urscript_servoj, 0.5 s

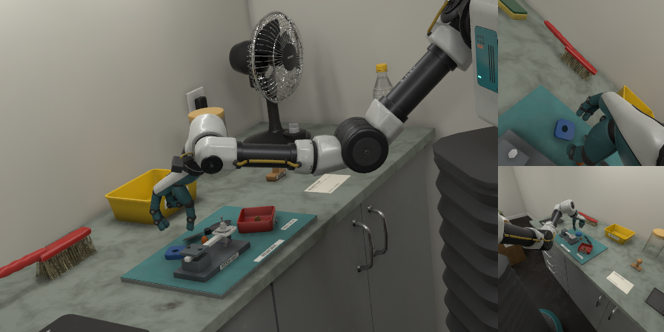R joints 43 4 60 -19 -72 36, 646 -324 86, 0 0 -100, 80 -60 0, 50, tips 15 14 124, 24 79 125, 6 79 126, -10 40 66, -21 39 60. Torso joints 456. Base. Camera 709 1344 742, -13 -94 -31, -97 18 -14
servoj([0.7439, 0.0632, 1.0428, -0.3236, -1.2517, 0.6246])
rq_move(122)
set_thumb([0.015, 0.014, 0.124])
set_index([0.024, 0.079, 0.125])
set_middle([0.006, 0.079, 0.126])
set_ring([-0.010, 0.040, 0.066])
set_little([-0.021, 0.039, 0.060])
set_torso([0.456])
set_base([0.000, 0.000, 0.0000])

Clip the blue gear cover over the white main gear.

servoj([0.7535, 0.1070, 0.9164, -0.1513, -1.0625, 0.3734])
rq_move(121)
set_base([0.000, 0.000, -0.0003])
